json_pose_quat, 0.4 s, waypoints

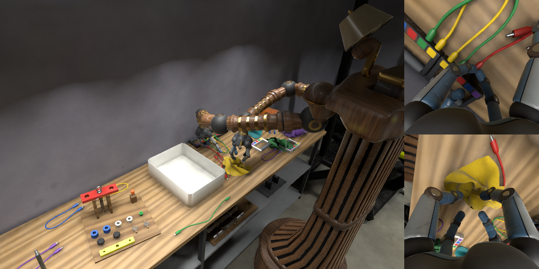R 494 249 97, 0 -1 -100, 99 -11 0, 60, tips 0 -40 179, 40 0 179, 0 39 179, -39 0 179. L 803 290 25, 4 -24 -97, -99 -13 0, 163, tips 0 149 154, 5 9 175, 0 -34 132, -17 9 180. Base. Camera -480 1331 1170, 66 -52 -54, -59 -81 5
{"right": {"position": [0.494, 0.249, 0.097], "rotation": [0.004, 0.747, 0.665, -0.003], "gripper": 0.060, "thumb": [0.000, -0.040, 0.179], "index": [0.040, 0.000, 0.179], "middle": [0.000, 0.039, 0.179], "ring": [-0.039, 0.000, 0.179]}, "left": {"position": [0.803, 0.290, 0.025], "rotation": [0.078, 0.746, -0.655, 0.092], "gripper": 0.163, "thumb": [0.000, 0.149, 0.154], "index": [0.005, 0.009, 0.175], "middle": [0.000, -0.034, 0.132], "ring": [-0.017, 0.009, 0.180]}, "base": [0.000, 0.000, 0.000]}

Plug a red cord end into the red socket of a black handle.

{"right": {"position": [0.495, 0.250, 0.097], "rotation": [0.003, 0.746, 0.665, 0.001], "thumb": [0.000, -0.040, 0.178], "middle": [0.000, 0.039, 0.178], "ring": [-0.040, 0.000, 0.179]}, "left": {"position": [0.802, 0.289, 0.024], "rotation": [0.077, 0.746, -0.655, 0.091], "gripper": 0.164, "index": [0.013, -0.004, 0.180], "ring": [-0.005, -0.004, 0.177]}}
